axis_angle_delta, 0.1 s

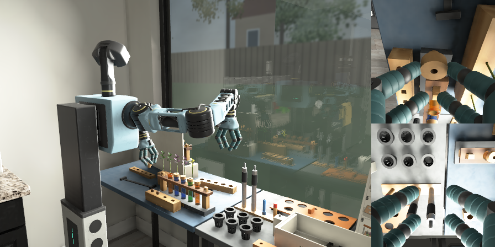R 383 -418 340, 0 0 -100, 0 100 0, 28, tips 18 -23 131, 19 22 131, -19 22 131, -19 -22 131. L 342 87 168, 2 -33 -94, 100 8 0, 23, tips 19 20 131, 19 -19 131, -19 -12 129, -19 12 129. Base. Camera -636 -1184 673, 69 70 -18, 71 -71 -2

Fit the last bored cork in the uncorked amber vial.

right position: 0.0 0.0 0.0; rotation: 0.96 -0.26 0.12 0.1; gripper: 2.9; thumb: 0.0 0.0 0.0; index: 0.0 0.0 0.0; middle: 0.0 0.0 0.0; ring: 0.0 -0.1 0.0
left position: 0.6 -7.4 2.0; rotation: -0.22 -0.01 -0.97 2.1; gripper: 0.8; thumb: 0.0 -0.4 -0.1; index: 0.0 0.7 -0.2; middle: 0.0 0.0 0.0; ring: 0.0 0.0 -0.1
base: 0.0 0.0 0.0
